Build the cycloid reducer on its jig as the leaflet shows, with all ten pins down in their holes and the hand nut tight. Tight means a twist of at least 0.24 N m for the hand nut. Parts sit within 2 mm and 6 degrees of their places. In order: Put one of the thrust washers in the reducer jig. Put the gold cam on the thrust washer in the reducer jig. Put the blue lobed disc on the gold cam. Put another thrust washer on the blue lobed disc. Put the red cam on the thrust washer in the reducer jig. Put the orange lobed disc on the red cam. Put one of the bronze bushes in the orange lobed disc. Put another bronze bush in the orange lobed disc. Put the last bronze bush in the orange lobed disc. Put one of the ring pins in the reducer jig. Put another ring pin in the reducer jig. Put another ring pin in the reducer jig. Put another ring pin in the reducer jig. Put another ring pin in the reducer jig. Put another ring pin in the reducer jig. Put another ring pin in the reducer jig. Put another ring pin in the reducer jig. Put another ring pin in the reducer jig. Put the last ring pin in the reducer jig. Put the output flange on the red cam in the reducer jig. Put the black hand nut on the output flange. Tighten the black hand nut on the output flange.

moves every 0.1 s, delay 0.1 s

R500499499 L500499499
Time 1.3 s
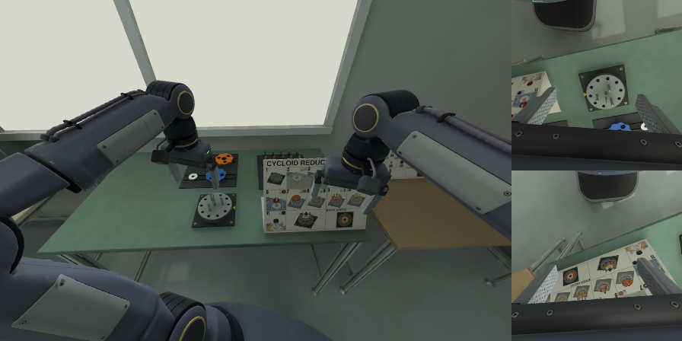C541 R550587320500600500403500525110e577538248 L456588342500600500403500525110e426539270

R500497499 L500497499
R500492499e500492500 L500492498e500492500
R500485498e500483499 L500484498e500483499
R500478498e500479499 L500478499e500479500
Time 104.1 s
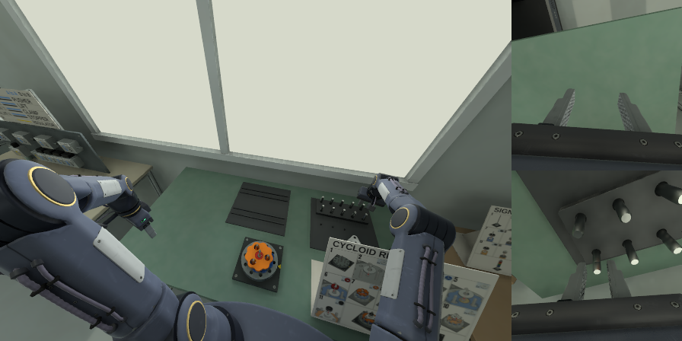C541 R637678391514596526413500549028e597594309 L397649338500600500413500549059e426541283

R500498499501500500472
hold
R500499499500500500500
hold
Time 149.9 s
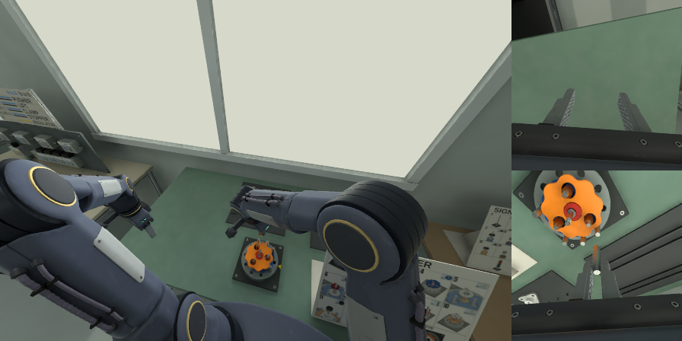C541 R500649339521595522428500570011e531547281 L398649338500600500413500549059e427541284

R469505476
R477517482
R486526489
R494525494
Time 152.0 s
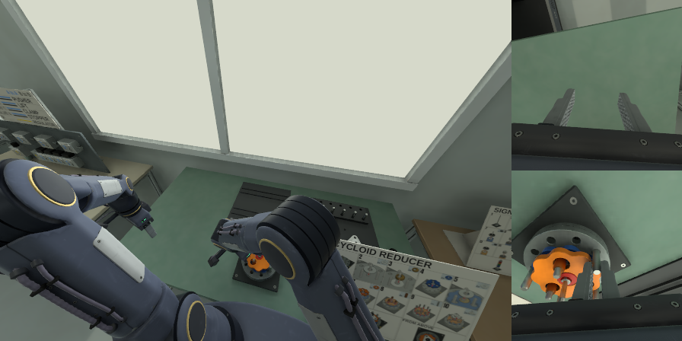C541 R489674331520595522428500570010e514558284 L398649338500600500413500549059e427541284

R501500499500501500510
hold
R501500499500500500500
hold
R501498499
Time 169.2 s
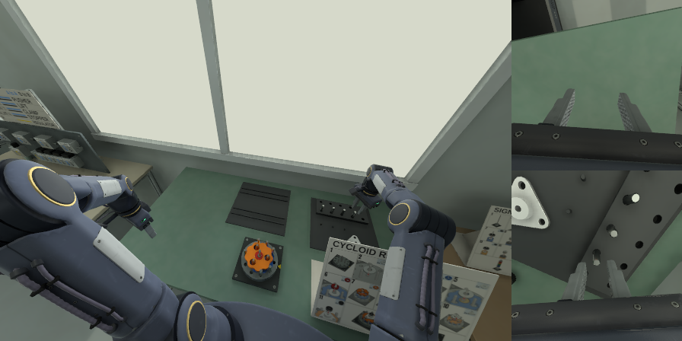C541 R621672379500600500468500595028e594590309 L397649338500600500413500549059e427541283

R500512499
R500510498
R500508498
R500504499
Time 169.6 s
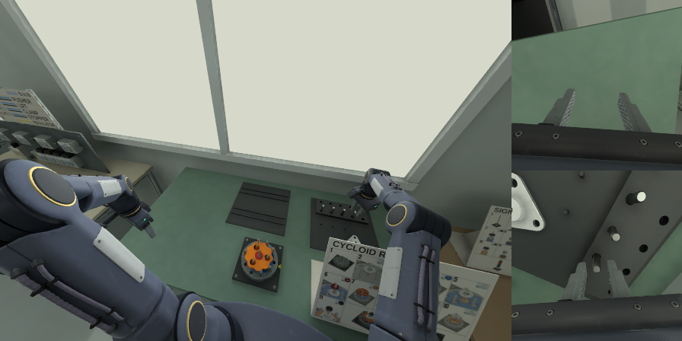C541 R621677379500600500468500595028e594592310 L397649338500600500413500549059e427541283

hold
hold
R500499499501500500472
hold
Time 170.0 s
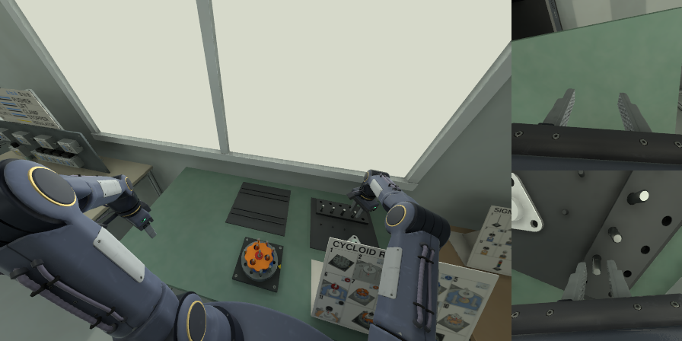C541 R621678379500600500468500595028e595593310 L397649338500600500413500549059e427541283

hold
hold
hold
hold
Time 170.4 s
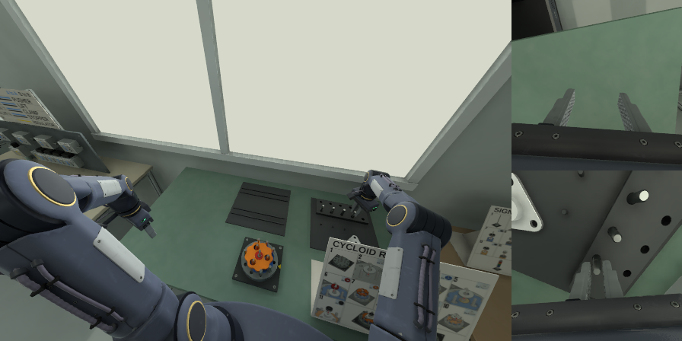C541 R621678379500600501468499595011e595592310 L397649338500600500413500549059e427541283

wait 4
R500493499
R499485499
R497478498
R494476496
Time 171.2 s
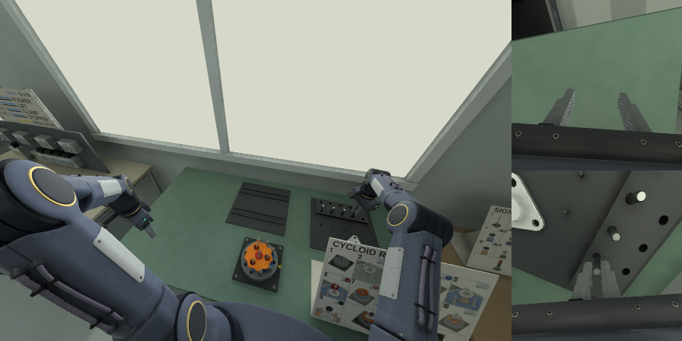C541 R620675379500600501468499595011e594591309 L397649338500600500413500549059e426541283

R487481493
R478488489499501501500
R469492486e494476489
R463494483500501500500
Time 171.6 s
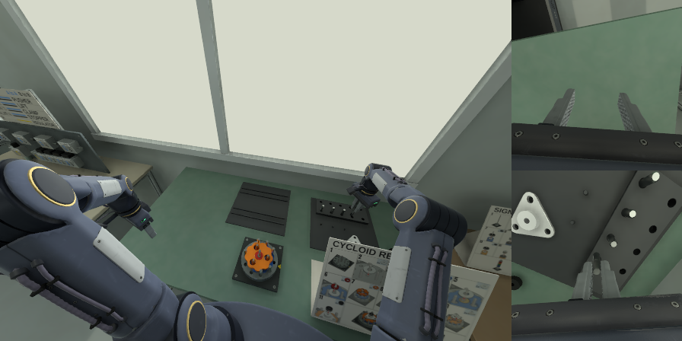C541 R615668377500600500468500595011e592582306 L397649338500600500413500549059e426541283

R456494481
R454494479
R452493479
R453493479500501500500
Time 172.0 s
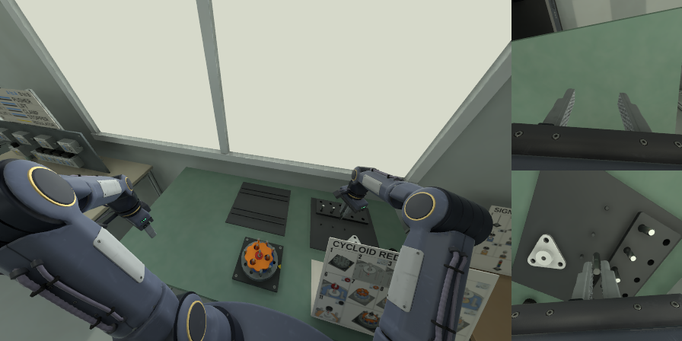C541 R597665369500600501469499595011e587569301 L397648338500600500413500549059e427541283

R453493480
R453493479
R453494479
R454494479500501501500
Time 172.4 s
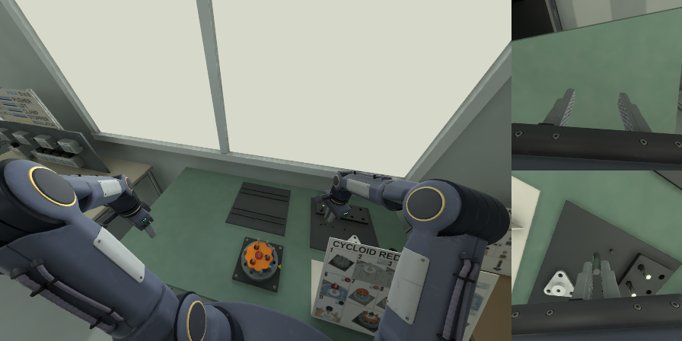C541 R576663360500600501470499595011e578559296 L397649338500600500413500549059e427541284

R454493479
R452493479
R452494479500501500500
R454494479
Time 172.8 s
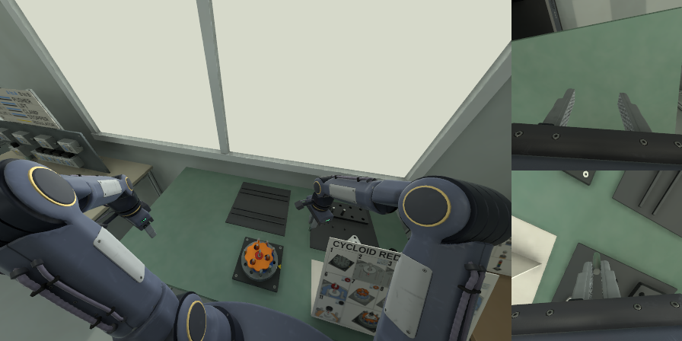C541 R555660352500600501471499596011e570552292 L397649338500600500413500549059e427541284

R455494477
R457494474
R459493469500501500500e485491488
R463493466
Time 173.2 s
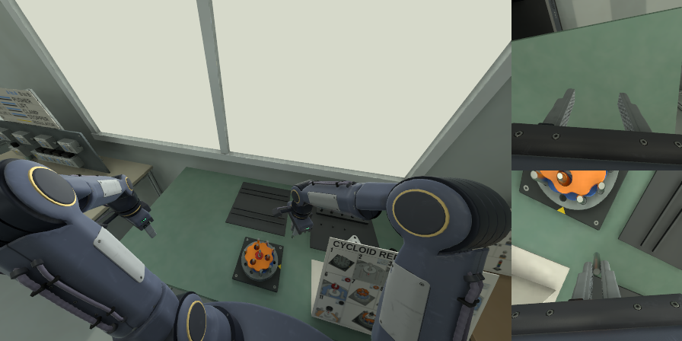C541 R535658342500600501472499596011e560548287 L397649338500600500413500549059e427541284

R471495468
R476497471
R482503477
R487508482
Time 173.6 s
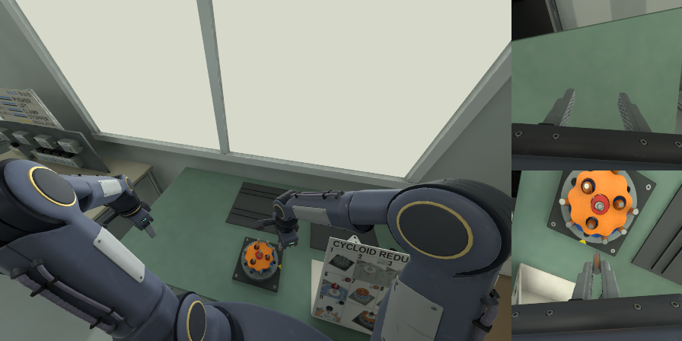C541 R521656329500600501473499596011e555544282 L397649338500600500413500549059e427541284

R492512489
R497512495
hold
R501501498500501500500
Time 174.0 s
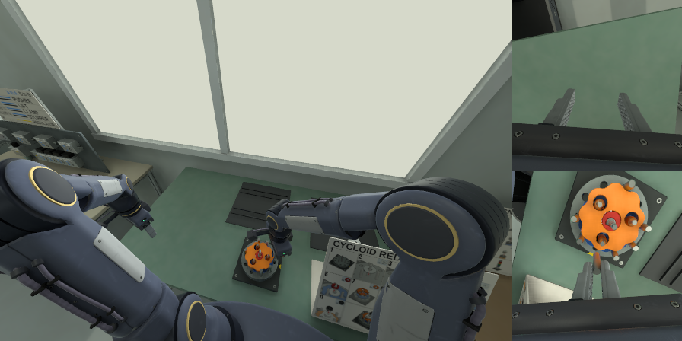C541 R517661324500600501472499596011e551545283 L397649338500600500413500549059e427541284

R501499499
hold
hold
hold
R501500499
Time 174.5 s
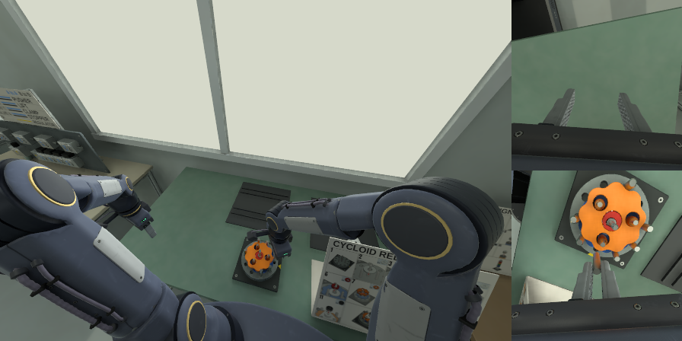C541 R517661324500600501473499596011e551545283 L397649338500600500413500549059e427541284

R502500499
hold
hold
hold
R501504499
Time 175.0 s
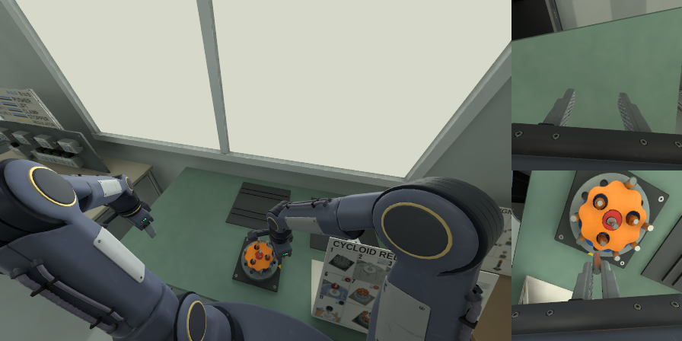C541 R518661324500600501473499596011e551545283 L397649338500600500413500549059e427541284

R501510498
R501513498
R501513499
R501514499
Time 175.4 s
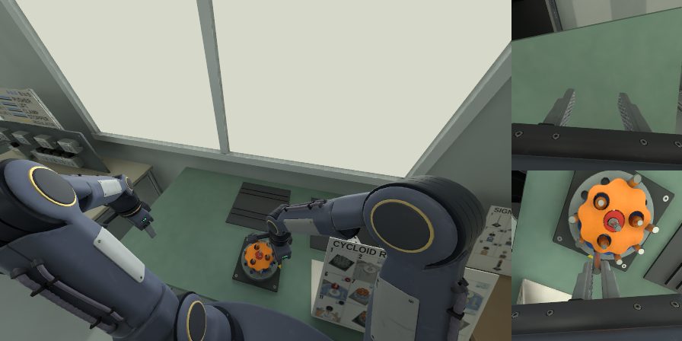C541 R518666324500600501473499596011e550546285 L397649338500600500413500549059e427541284

R500514499
R500514499
R501513499
R501509499
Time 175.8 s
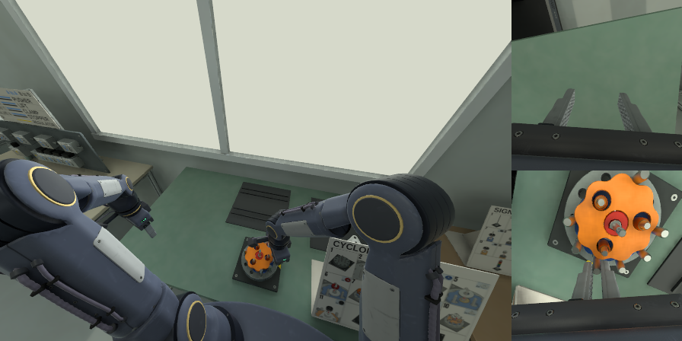C541 R518672324500600501473500596011e547549289 L397649338500600500413500549059e427541284

R501506499
hold
hold
R501501499500500500510
R500501499500500500509
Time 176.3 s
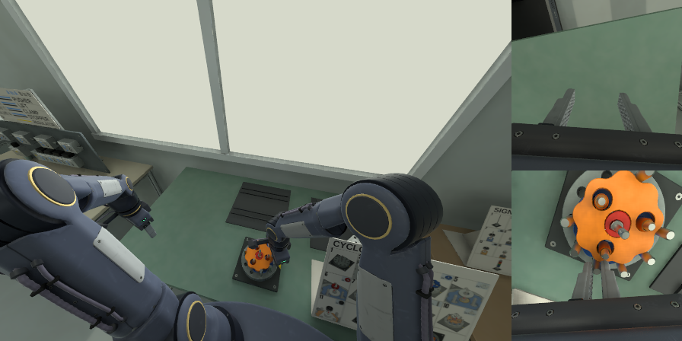C541 R518675324500600501473499596011e546550291 L397649338500600500413500549059e427541284

hold
hold
R501498499
R501492498
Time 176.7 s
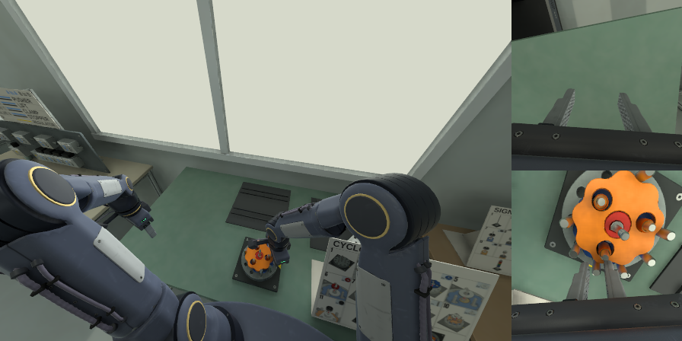C541 R518675324500600501473500596020e545551291 L397649338500600500413500549059e427541284

R501485499
R503479502
R506478505500500500508
R511485511
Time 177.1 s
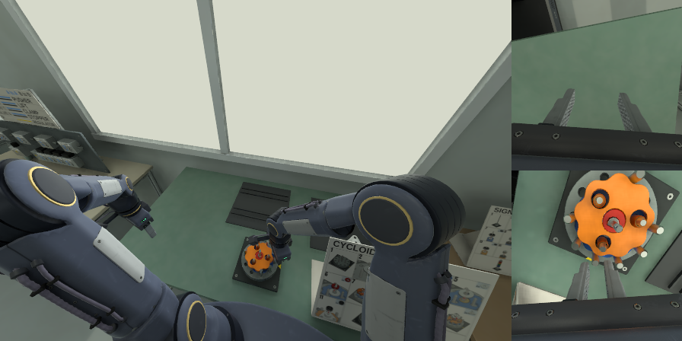C541 R518668325500600501473499596020e548548288 L397649338500600500413500549059e427541284

R517494518500501500500
R524499526
R530502531500501500500
R536502533500502500500e520511515
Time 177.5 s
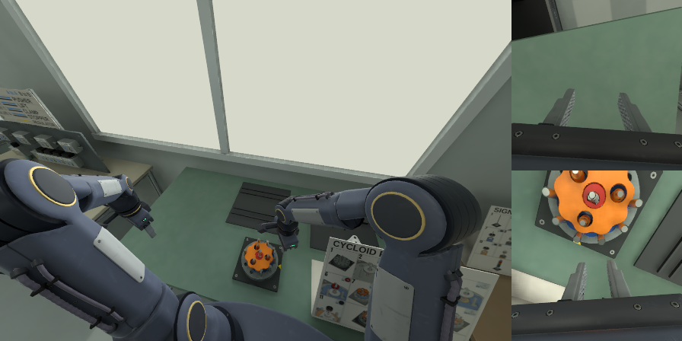C541 R528666336500600500475500597028e555549290 L397649338500600500413500549059e427541284

R541503533e523512515
R544503529500502500500e523512512
R545502525e522511509
R547502525501502500500e523512509
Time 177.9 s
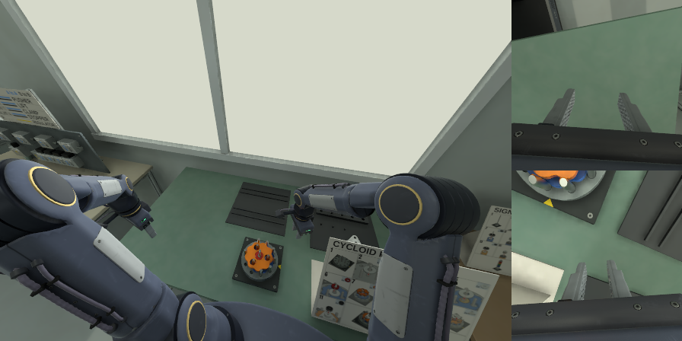C541 R544667348500600500477500597028e562553294 L397649338500600500413500549059e427541284

R548502524501502500500
R548503524500502500500
R548502524500502500500
R547502523
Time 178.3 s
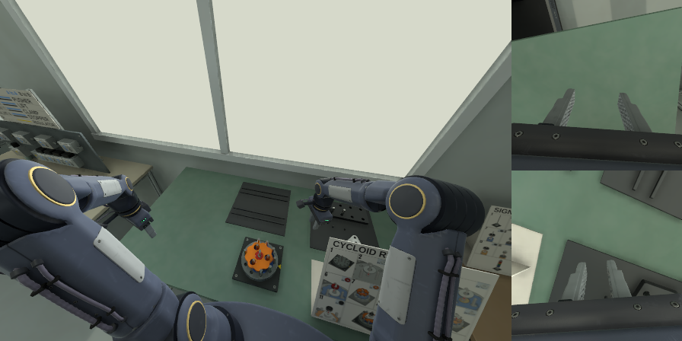C541 R564668359500600500480500598028e572559298 L397649338500600500413500549059e427541284

R548502524501502500500
R548503524
R548503524500502500500
R546503523500502500500
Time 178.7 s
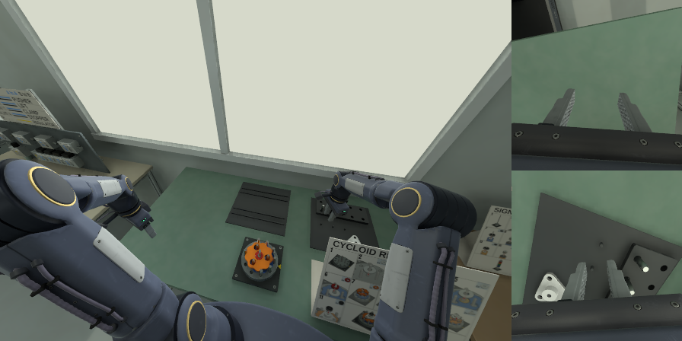C541 R585670370499600500482500598028e581568303 L397649338500600500413500549059e427541284

R545502522
R541502520501502499500
R533501516
R524501512
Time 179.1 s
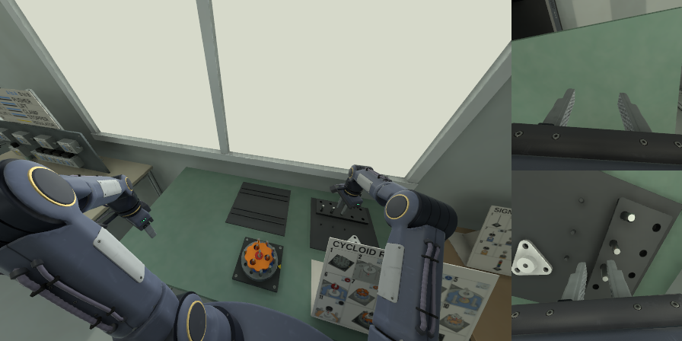C541 R605671380500600500485500599028e588582309 L397649338500600500413500549059e427541283

R515500507
R508500503
hold
hold
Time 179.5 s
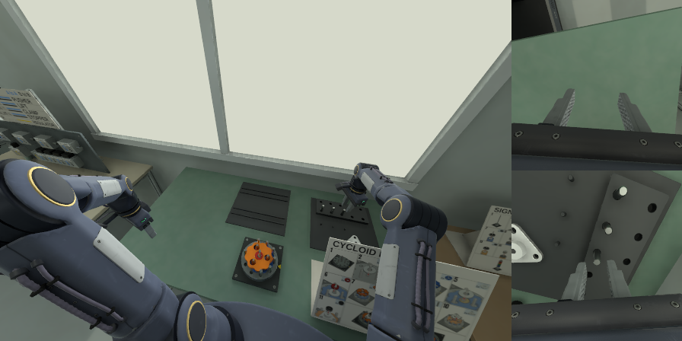C541 R609671382500600500485500599028e589586311 L397649338500600500413500549059e427541283

hold
hold
hold
R499499499
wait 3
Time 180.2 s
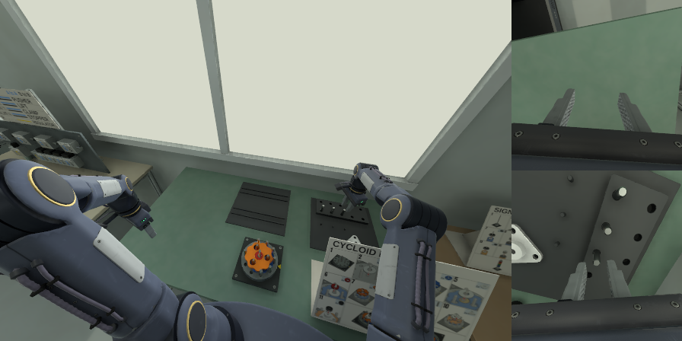C541 R608671382500600500485500599028e589586311 L397649338500600500413500549059e427541283

R501503498
R501508498500501501500
R501512498
R500512499500500500500
R500510499
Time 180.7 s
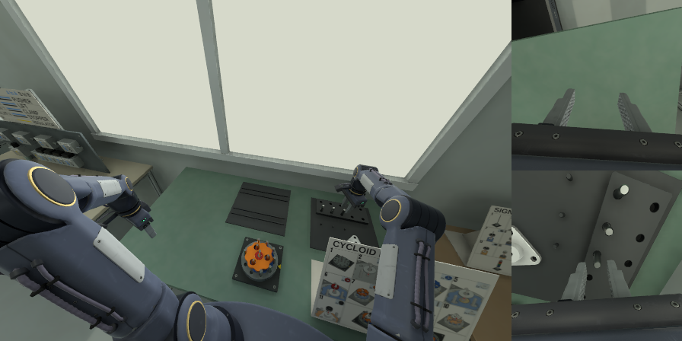C541 R609674382499600500486500599028e589588311 L397649338500600500413500549059e427541283

R500508499
R501505499
hold
R500499499
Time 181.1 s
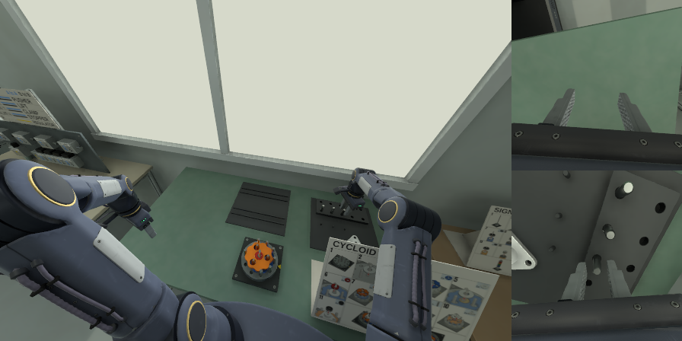C541 R609678382500600500485500599028e589590312 L397649338500600500413500549059e427541283

R500499499500500500472
hold
hold
hold
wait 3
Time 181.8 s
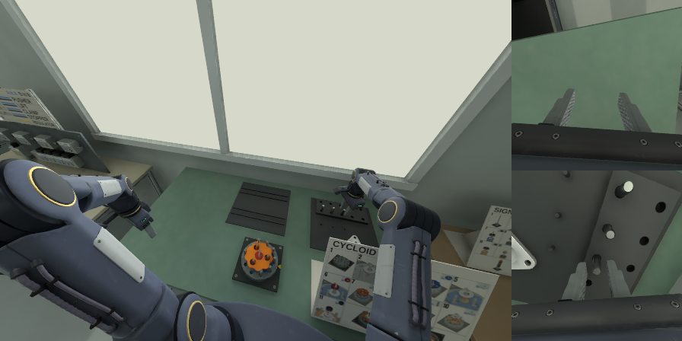C541 R609678382500600500485500599021e589590312 L397649338500600500413500549059e427541283

hold
hold
hold
R500492498
R499483498
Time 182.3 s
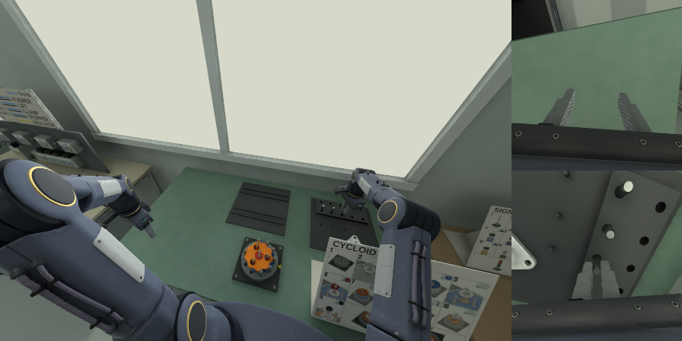C541 R609678382500600500485500599011e589590312 L397649338500600500413500549059e427541283

R497473498
R494467497
R484469493
R474475489500499500500
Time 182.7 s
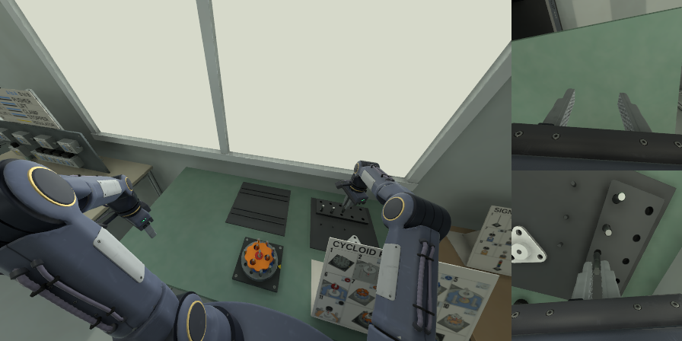C541 R607667381500600500486500599011e588584310 L397649338500600500413500549059e427541283

R465484486
R461492484499499500500e489477489
R456496483500498500500
R452496481
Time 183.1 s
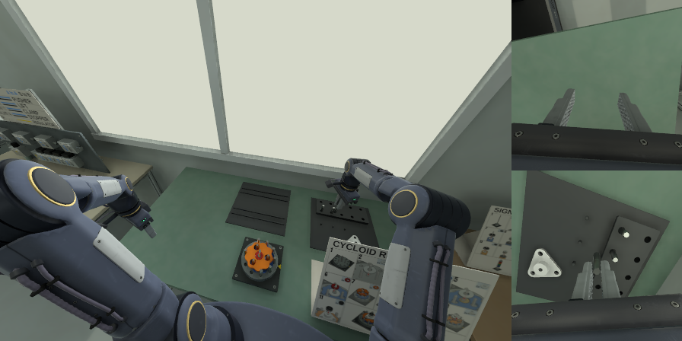C541 R591661376500600500484500599011e583572305 L397649338500600500413500549059e427541283

R451496480500499501500
R451496480499499501500
R450496480499498500500
R451496481500498500500
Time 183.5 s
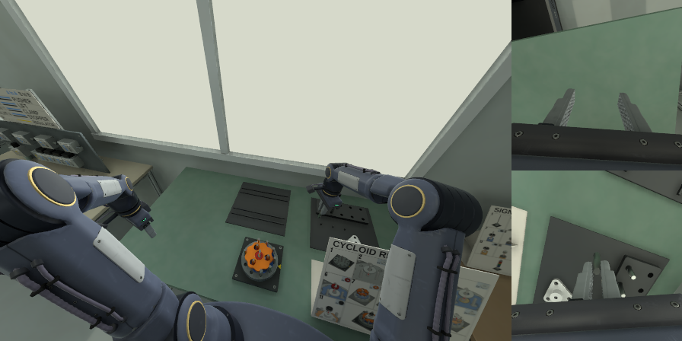C541 R570660368500600500482500598011e576562300 L397649338500600500413500549059e427541284

R450497480
R451497480500498501500
R451496481
R452496481500499500500
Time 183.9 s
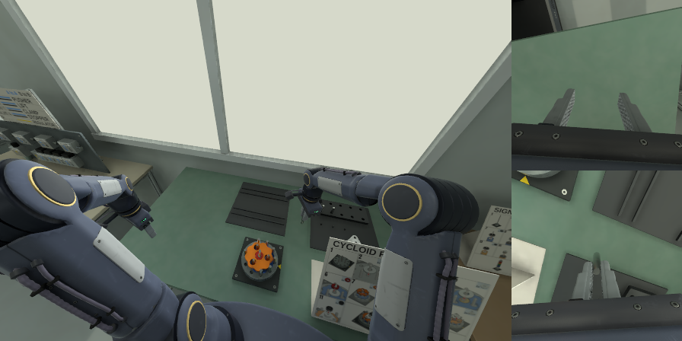C541 R548658360500600500479500598011e567556297 L397649338500600500413500549059e427541284

R451496480500498500500
R451496480
R451496481500498500500e479497497
R450496481
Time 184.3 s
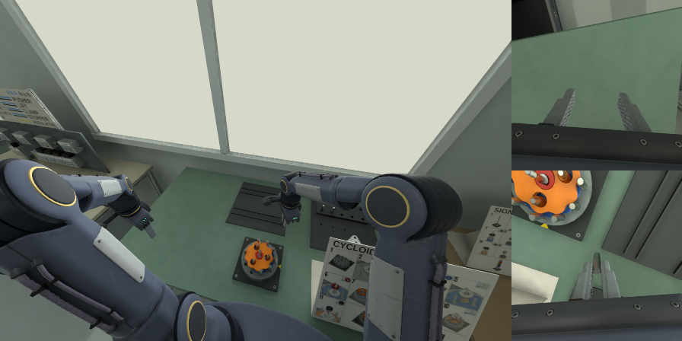C541 R526657351500600500477500597011e556553294 L397649338500600500413500549059e427541284

R452497480500499501500
R453497480500498501500
R459497483
R464498486500499500500
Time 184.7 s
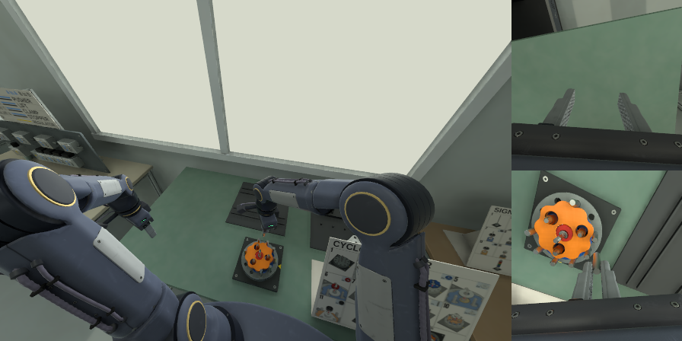C541 R505656343500600500474500597011e546552293 L397648338500600500413500549059e427541284

R473504488
R479509491
R488513494500499501500
R496512497
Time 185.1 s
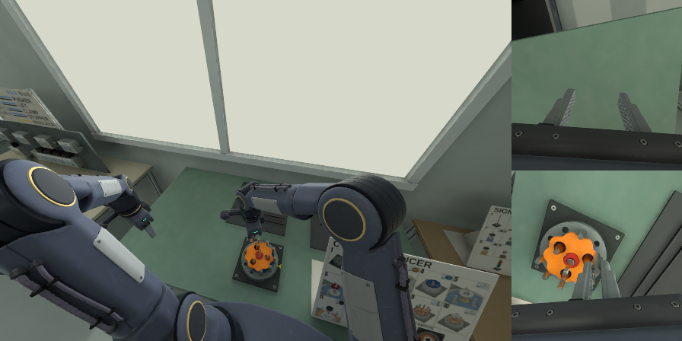C541 R494659339500600500474500596011e538553293 L398648338500600500413500549059e427541284

R500507498
R501502499
hold
hold
R502504499500500499500
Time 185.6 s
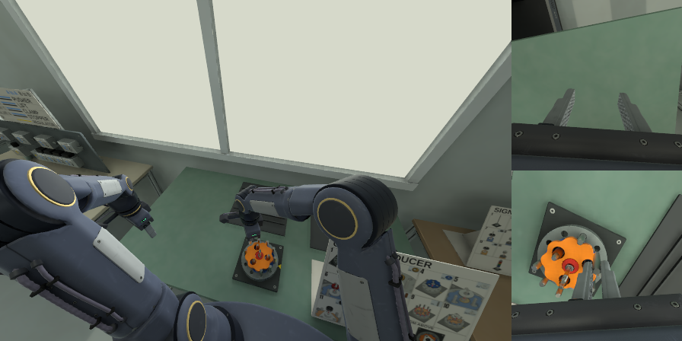C541 R494661339499600500473500596011e536555294 L398648338500600500413500549059e427541284

R502509500500501498500
R501512500
R501514499
R501514499
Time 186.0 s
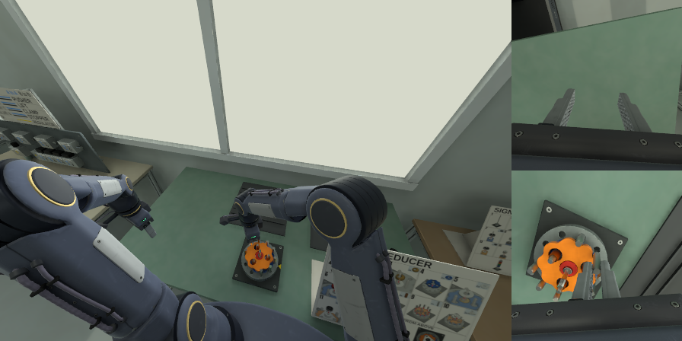C541 R494666339501600500474501596011e534556295 L398649338500600500413500549059e427541284

R501514499
R501513499
R501513498
R501510498
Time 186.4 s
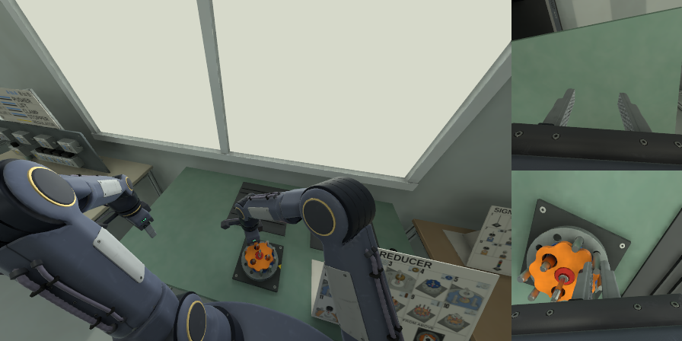C541 R494672339501600500474501596011e532559298 L398648338500600500413500549059e427541284

R501506499
R501503499
hold
hold
R501500499501500500510
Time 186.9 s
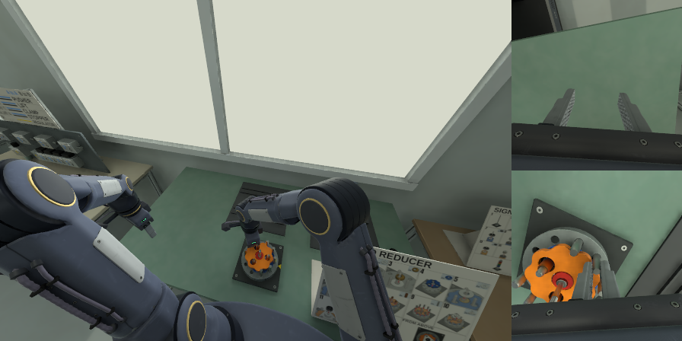C541 R494675339501600500474501596011e532561299 L398648338500600500413500549059e427541284

R501500499501500500509
hold
hold
R500500499
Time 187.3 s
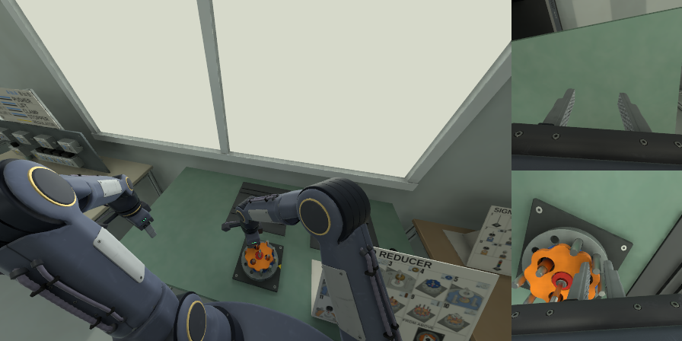C541 R494675339501600500474500597020e532561299 L398649338500600500413500549059e427541284

hold
R500495498
R501487498
R503481500500499500500
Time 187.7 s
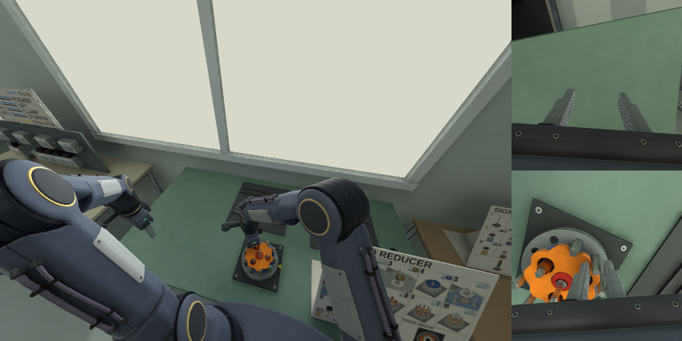C541 R494674339501600500474500597020e531560298 L398648338500600500413500549059e427541283

R506477502e513491496
R512481504500499500508
R521490508500497500500
R530497512500496500500
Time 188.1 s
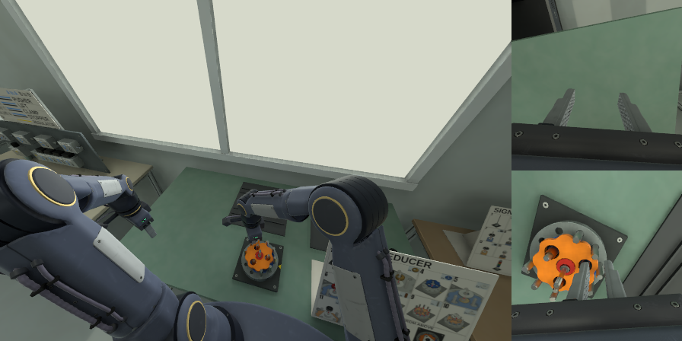C541 R496666340501600501473500596020e536557296 L398649338500600500413500549059e427541284

R538500516500495500500
R544502518500494500500
R548502520500494500500
R551502521500493500500
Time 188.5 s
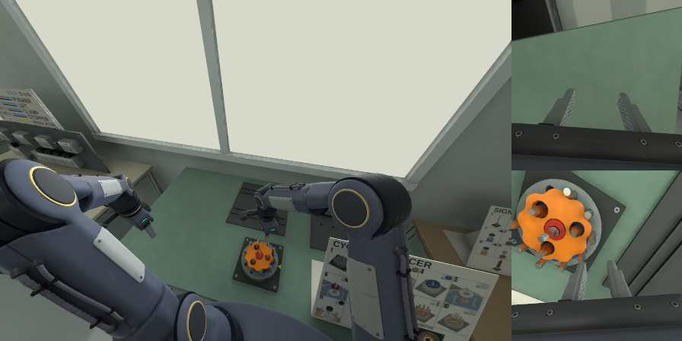C541 R512666347501600500465500594028e546557298 L398649338500600500413500549059e427541284

R551502521500493500500
R550502521500494500500
R551502522500494500500
R550503521500493500500
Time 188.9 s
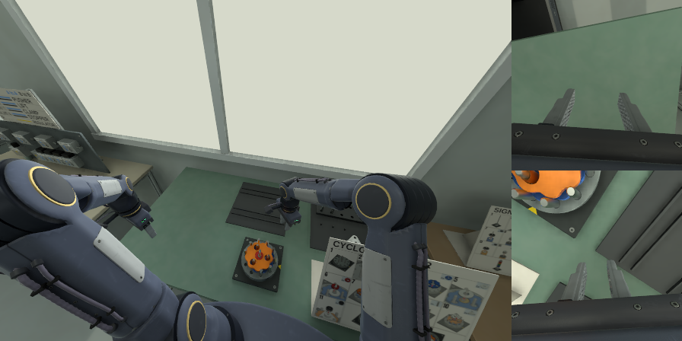C541 R534667357501600500456500590028e559560302 L397649338500600500413500549059e427541284

R550503521500493500500
R550502522501493500500
R549502521501494500500e527517506
R549502520500494500500
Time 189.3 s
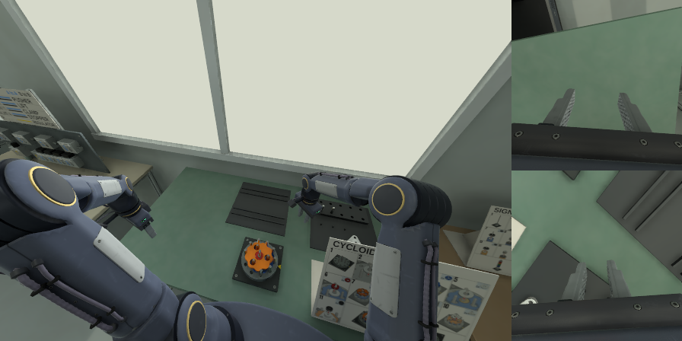C541 R555669367500600500447500585028e571565304 L397649338500600500413500549059e427541284

R550502521500493500500
R551502522500493500500
R550503521501494500500
R545503519501494500500
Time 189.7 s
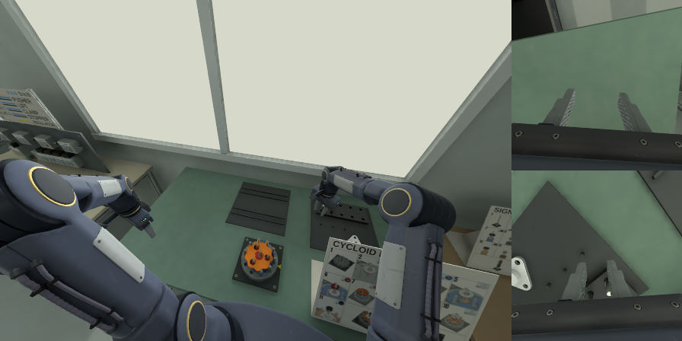C541 R577670377500600500439500579028e581574308 L397649338500600500413500549059e427541283

R538502516500495500500
R530501512500496500500
R521500508501497499500
R512500504
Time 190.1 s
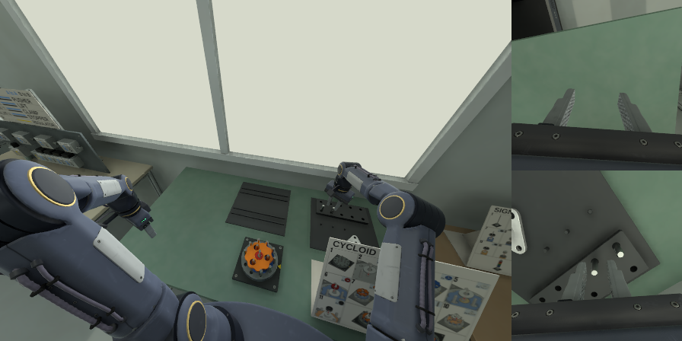C541 R595671385499600500432500574028e587586311 L397649338500600500413500549059e427541283

R505499501
R501500499500500500500
hold
hold
